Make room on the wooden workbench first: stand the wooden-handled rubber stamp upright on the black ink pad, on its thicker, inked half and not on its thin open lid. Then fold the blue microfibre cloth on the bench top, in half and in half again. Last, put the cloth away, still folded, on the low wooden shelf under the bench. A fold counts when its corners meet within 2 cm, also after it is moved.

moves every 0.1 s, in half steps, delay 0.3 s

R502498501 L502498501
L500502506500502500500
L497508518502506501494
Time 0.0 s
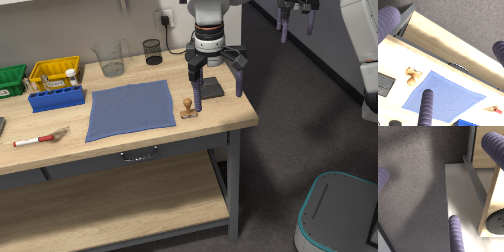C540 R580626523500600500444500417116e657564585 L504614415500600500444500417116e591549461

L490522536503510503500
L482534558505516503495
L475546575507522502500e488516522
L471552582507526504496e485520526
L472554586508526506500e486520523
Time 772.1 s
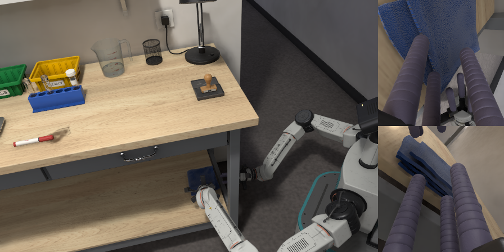C540 R513832536403489481512401498035e643795603 L488828521490559580493419558043e545792385

R495494497525504473505 L502512499
R493496498525504473500 L500512500
R495496497523504474506 L500510500
R496494499523504472500 L502506499
R496494499523506474503e470404449
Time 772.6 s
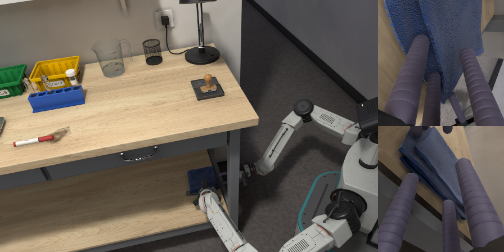C540 R511831535402515485489403477051e638774602 L489833521489556582493417555043e546793384

R496496501519506480500
R496498501514504483500
R494498500507502489500
R491502497
R489504497
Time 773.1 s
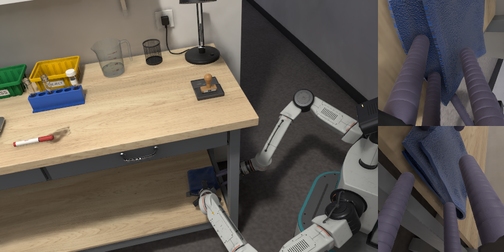C540 R510830534408538494467415458060e630749591 L489834521489555582493417555043e546794384

R489498497
R489496497
R489496497
R491494499
R493488498
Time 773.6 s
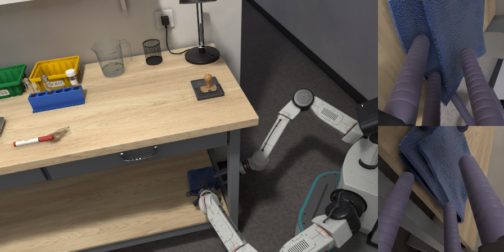C540 R507830534410543496463418456060e627745586 L489834521488555582493417555043e546794384

R496486499
R498486501
R500488500
R500488500
R500488500
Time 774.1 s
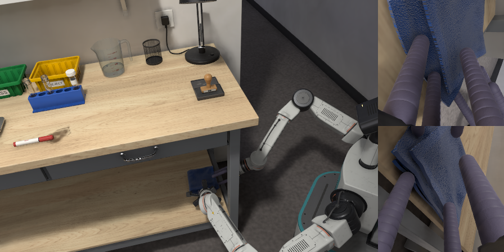C540 R505829533410543496463418456060e626744584 L489834521488555582493417555043e546794384

R502490499
R502494499
hold
hold
hold
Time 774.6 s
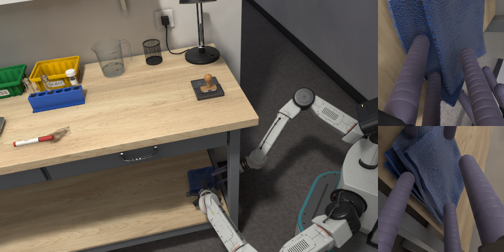C540 R505826533410543496463418456060e627742584 L489834521488555582493417555043e546794384

R501498498
R500500494
R500500492
R501502491
R502504493
R501508496
R500508500
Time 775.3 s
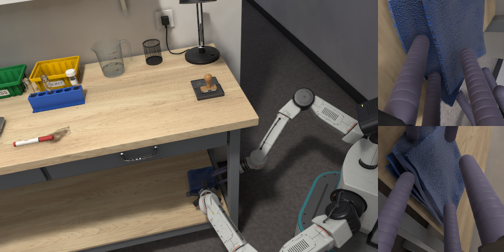C540 R504826532410543496463418456060e626742583 L489834521488555582493417555043e546794384

R500508500
R500510500
R502510499
R502508499
R502506499
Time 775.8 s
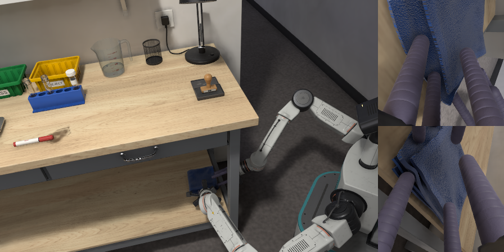C540 R504829531410543496463418456060e625744583 L489834521488555582493417555043e546794384

hold
hold
L504504501498504499500
L507504502498506499500
L509502501500510500500
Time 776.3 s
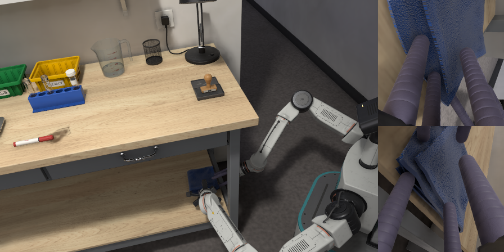C540 R505830531410542496463418456060e624746583 L489834521488555582493417555043e546794384

L509502503500512500500
L509502503499510498500
L509502503499508498500
hold
hold
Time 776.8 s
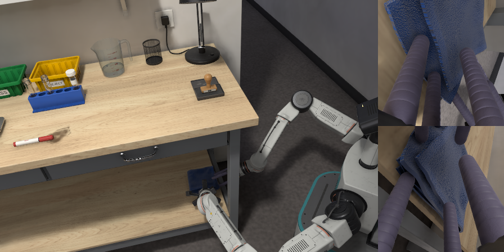C540 R505830531410542496463418456060e624746583 L490834522494556583497417555043e545795385

R502500499
R502498499
R504494501
R506490500
R509490503
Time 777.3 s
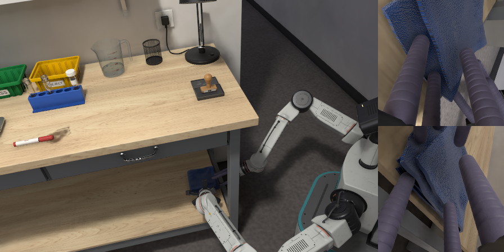C540 R505830531410543496463418456060e624746583 L491834522497555583498417555043e545795386

R512492505
R514492506
R514492506
R514492506
R516492505
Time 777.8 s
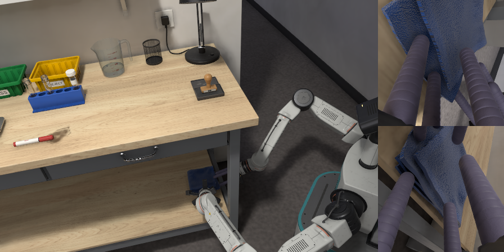C540 R507829532410543496463418456060e626744584 L491834522497555583498417555043e545795386

R519490507
R517486507496500499511
R511484503486500496500
R506482498479500494525
R500478494473498494500
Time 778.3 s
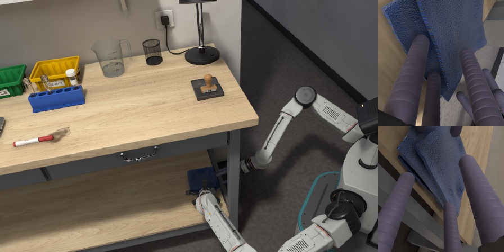C540 R511827533410543496463418456060e629741586 L491834522497555583498417555043e545795386

R500476494469498493510
R503478495468500491500
R502480493470500492504
R500486494480500496500
R501492498487500498500
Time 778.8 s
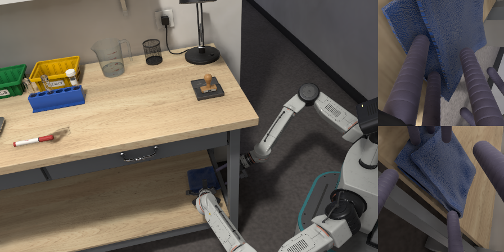C540 R512821532413546485458413476096e635742592 L491834522497555583498417555043e545795386

R502494499
hold
hold
hold
R489506499501500498484
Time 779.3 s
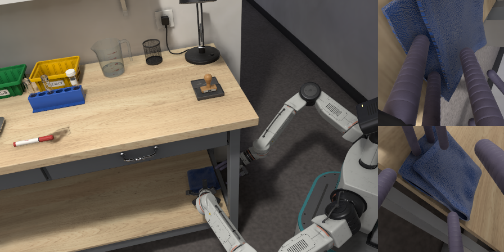C540 R512819531414547479455412489100e638744596 L491834522497555583498417555043e545795386

R477514499501504496460
R466520498502506493460
R460526498503508489460
R457526496503508489460
R461526495501506491470
R470524497501504496500
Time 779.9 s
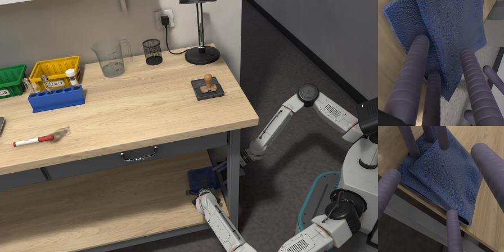C540 R508822531415550481451413489079e633743591 L491834522497556583498417555043e545795386

R482522497
R492520500500502500500
R496518499
R498514501
R502510499
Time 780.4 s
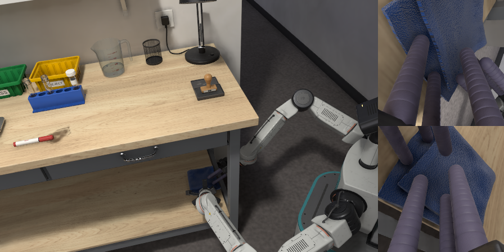C540 R498830530418556485445417490030e624742580 L491834522497555583498417555043e545795386

R504506499
R504504499
R506504498
R510504497
R511504497
